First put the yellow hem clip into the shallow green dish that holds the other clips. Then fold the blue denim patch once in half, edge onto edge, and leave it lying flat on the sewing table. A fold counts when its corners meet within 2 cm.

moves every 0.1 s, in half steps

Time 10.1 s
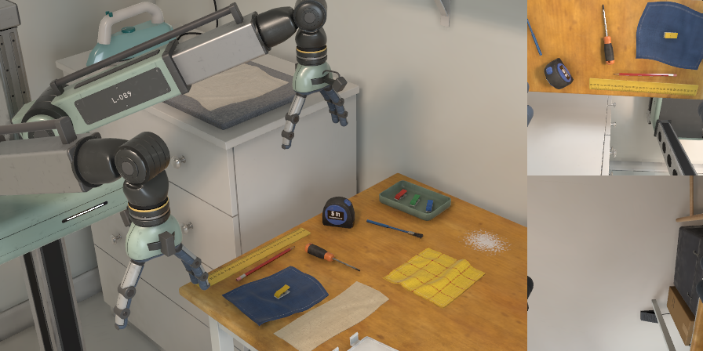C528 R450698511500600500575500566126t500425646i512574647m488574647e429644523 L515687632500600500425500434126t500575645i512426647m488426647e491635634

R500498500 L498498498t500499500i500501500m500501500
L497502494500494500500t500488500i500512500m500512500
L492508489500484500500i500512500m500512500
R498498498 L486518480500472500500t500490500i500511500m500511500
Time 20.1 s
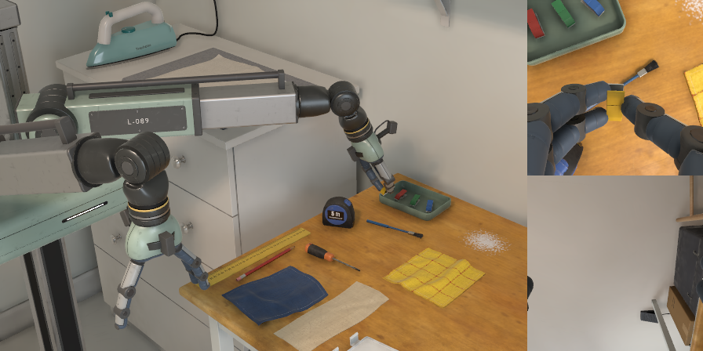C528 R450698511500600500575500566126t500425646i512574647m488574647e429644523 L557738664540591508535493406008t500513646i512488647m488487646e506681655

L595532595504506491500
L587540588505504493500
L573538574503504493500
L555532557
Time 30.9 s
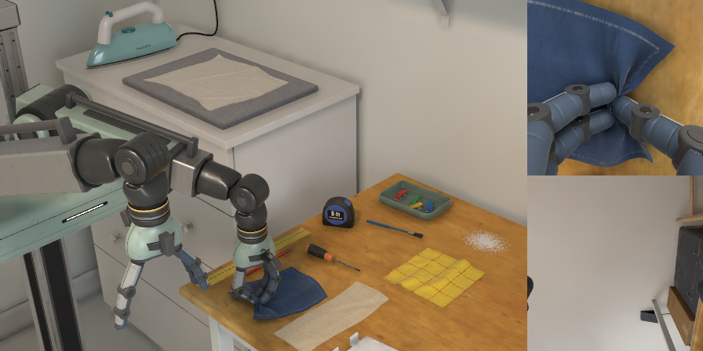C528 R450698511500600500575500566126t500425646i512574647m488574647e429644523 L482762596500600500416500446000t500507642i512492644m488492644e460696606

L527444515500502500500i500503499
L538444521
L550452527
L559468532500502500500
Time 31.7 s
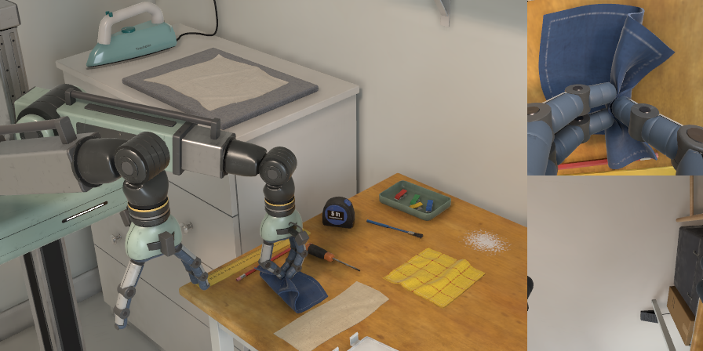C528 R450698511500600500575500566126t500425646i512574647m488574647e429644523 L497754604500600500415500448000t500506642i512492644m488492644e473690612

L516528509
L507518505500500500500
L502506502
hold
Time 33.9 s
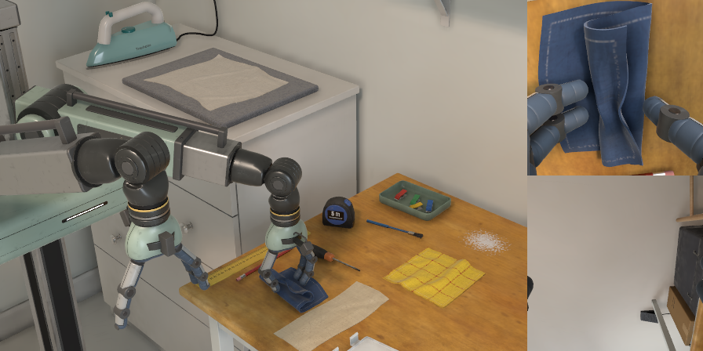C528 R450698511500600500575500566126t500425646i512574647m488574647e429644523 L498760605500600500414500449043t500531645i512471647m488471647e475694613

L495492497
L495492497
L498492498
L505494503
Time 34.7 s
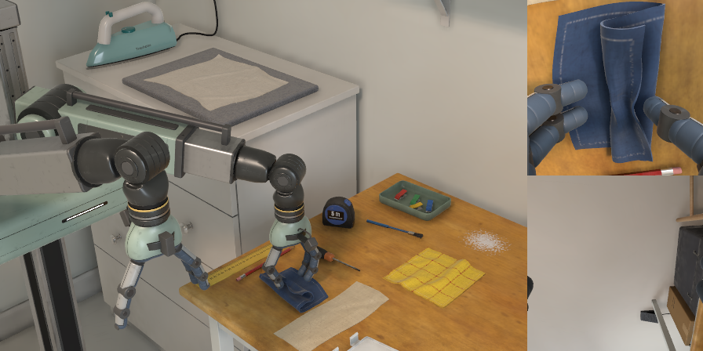C528 R450698511500600500575500566126t500425646i512574647m488574647e429644523 L501759607500600500414500449043t500531645i512471647m488471647e478694614

L544504529t500497500i500503500m500503500
L539506525t500497499i500503499m500503499
L532506521t500501500i500501500m500501500
L521504513t500496499i500503499m500503499
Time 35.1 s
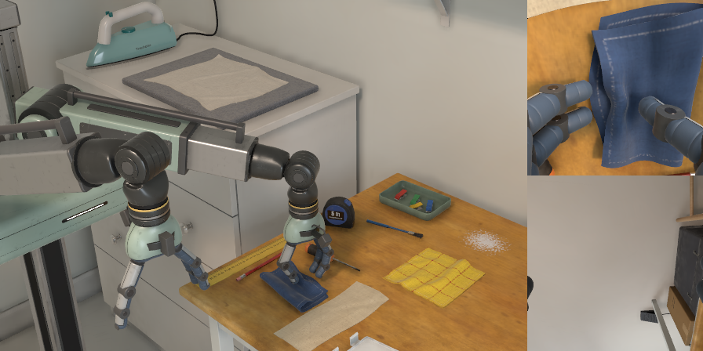C528 R450698511500600500575500566126t500425646i512574647m488574647e429644523 L508760611500600500414499449036t500527645i512474646m488474646e484695617

L511500506t500493499i500506499m500506499
Lt500490497i500508498m500508498
Lt500503501i500498501m500498501
Lt500506502
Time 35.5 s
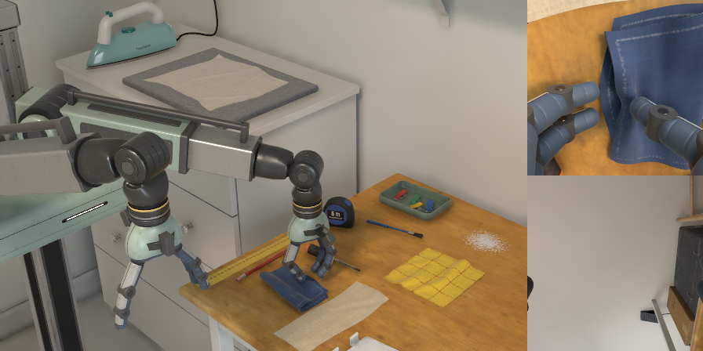C528 R450698511500600500575500566126t500425646i512574647m488574647e429644523 L510760612500600500414500449024t500521643i512480645m488480645e486695618

hold
L498488500
L498470500500498500500
L496444499500496500500i500499500m500499500
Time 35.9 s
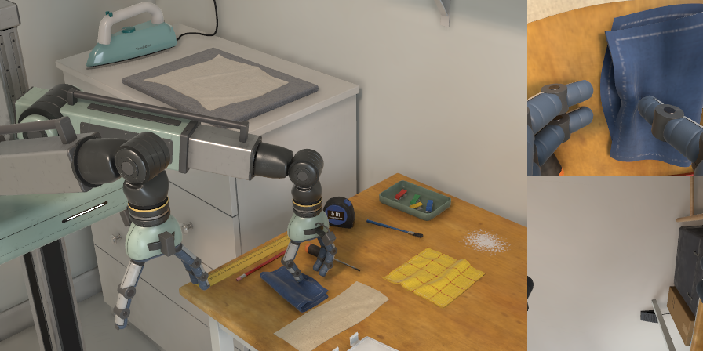C528 R450698511500600500575500566126t500425646i512574647m488574647e429644523 L510759612500600500414500449035t500527645i512475647m488475647e485694618

L491418496500494498500
L482404491493494493500t500511500i500488500m500488500
L472400489481496487500t500523500i500476500m500476500
L463406488472498481500t500530500i500470500m500470500
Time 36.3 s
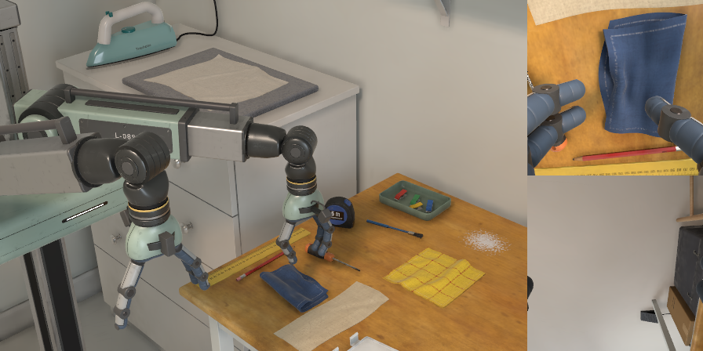C528 R450698511500600500575500566126t500425646i512574647m488574647e429644523 L507745611503600496416500446055t500537646i512464647m488464647e481683619

L459414487468500479500
L461426489470500481500
L470440489475500484500
L478458492484500489500
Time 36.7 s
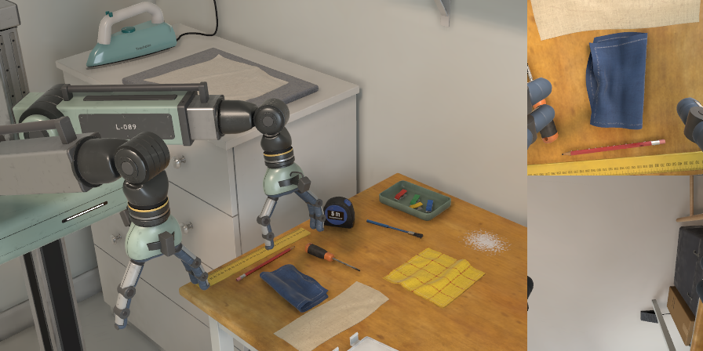C528 R450698511500600500575500566126t500425646i512574647m488574647e429644523 L501732609514597479416501446098t500559646i512443647m488443647e468674626

hold
hold
hold
hold
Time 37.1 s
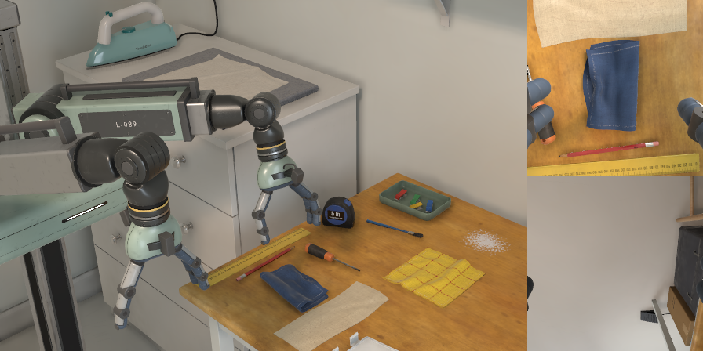C528 R450698511500600500575500566126t500425646i512574647m488574647e429644523 L500729608517596476416501446099t500559646i512443647m488443647e465672627

hold
hold
hold
hold
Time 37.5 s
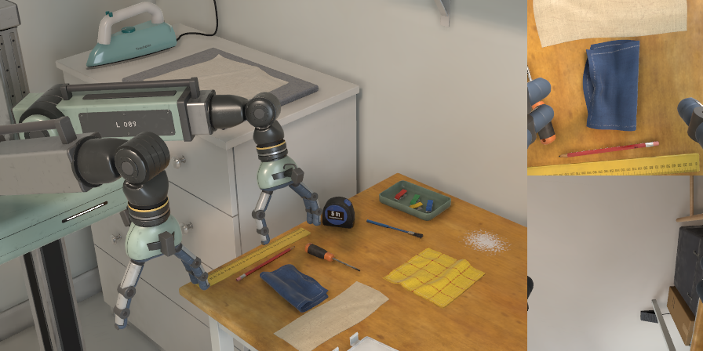C528 R450698511500600500575500566126t500425646i512574647m488574647e429644523 L500729608517596476416501446099t500559646i512443647m488443647e465672627

hold
hold
hold
hold
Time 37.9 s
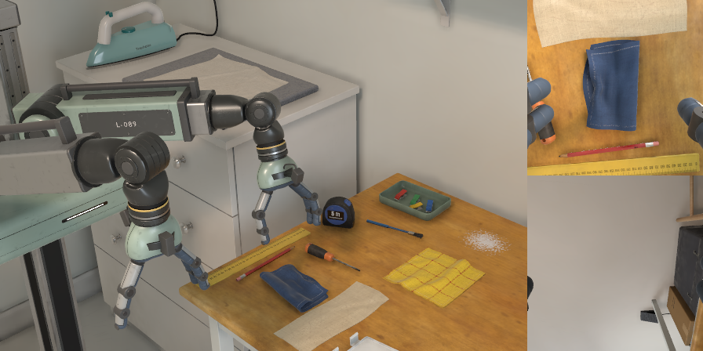C528 R450698511500600500575500566126t500425646i512574647m488574647e429644523 L500729608517596476416501446099t500559646i512443647m488443647e465672627

done
